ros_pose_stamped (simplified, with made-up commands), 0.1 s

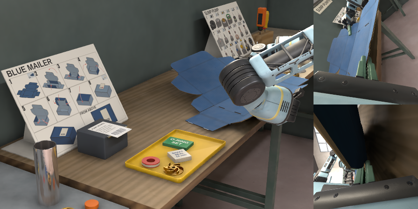R 516 -194 858, -7 95 -29, 31 -25 -92, 3. L 333 31 843, 54 -78 -31, -48 1 -88, 3. Base. Camera -187 1601 1436, 50 -79 -34, -85 -53 0
right_pose: {position: {x: 0.5163, y: -0.1939, z: 0.8582}, orientation: {x: -0.789, y: -0.149, z: -0.064, w: 0.593}}
right_gripper: {position: 0.0026}
left_pose: {position: {x: 0.3329, y: 0.0313, z: 0.8429}, orientation: {x: -0.389, y: 0.709, z: -0.585, w: 0.061}}
left_gripper: {position: 0.0027}
base: {forward: 0.0000, left: 0.0000, turn_left: 0.000}

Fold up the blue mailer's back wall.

right_pose: {position: {x: 0.5192, y: -0.1894, z: 0.8547}, orientation: {x: -0.780, y: -0.238, z: -0.139, w: 0.562}}
right_gripper: {position: 0.0000}
left_pose: {position: {x: 0.3422, y: 0.0253, z: 0.8422}, orientation: {x: -0.443, y: 0.745, z: -0.500, w: 0.004}}
left_gripper: {position: 0.0000}
